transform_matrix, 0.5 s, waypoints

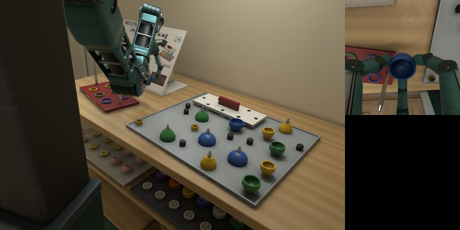R 564 97 122, -4 0 -100, -82 -57 4, 43, tips 0 -31 152, 25 15 152, -25 15 152. Base. Camera -317 -308 468, 84 28 -47, 33 -94 3
matrix: 0.570 -0.821 -0.042 0.564 -0.821 -0.570 -0.002 0.097 -0.022 0.035 -0.999 0.122; gripper: 0.043; thumb: 0.000 -0.031 0.152; index: 0.025 0.015 0.152; middle: -0.025 0.015 0.152
base: 0.000 0.000 0.000

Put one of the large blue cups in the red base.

matrix: 0.704 -0.710 -0.024 0.581 -0.710 -0.704 -0.008 0.190 -0.012 0.023 -1.000 0.105; gripper: 0.028; thumb: 0.000 -0.019 0.147; index: 0.008 0.004 0.145; middle: -0.008 0.004 0.145
